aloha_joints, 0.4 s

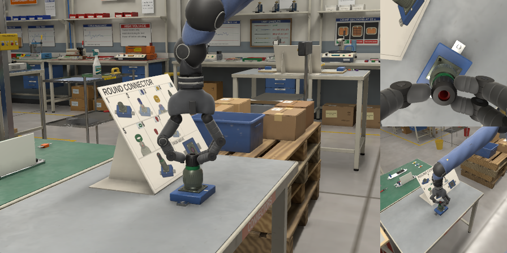R joints 125 11 -126 107 -53 25 -33, 703 37 940, -1 0 -100, -81 -59 0, 27, tips 0 -28 159, 15 22 160, -15 20 161. Torso joints 596. Camera 80 1022 1246, 53 -83 -19, -84 -54 -2
[2.184, 0.196, -2.195, 1.871, -0.933, 0.443, -0.573, 0.17, 0.000, -0.028, 0.159, 0.015, 0.022, 0.160, -0.015, 0.020, 0.161, 0.596]

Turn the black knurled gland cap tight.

[2.171, 0.205, -2.179, 1.867, -0.953, 0.437, -0.460, 0.05, 0.000, -0.009, 0.150, 0.015, 0.007, 0.153, -0.015, 0.007, 0.153, 0.596]
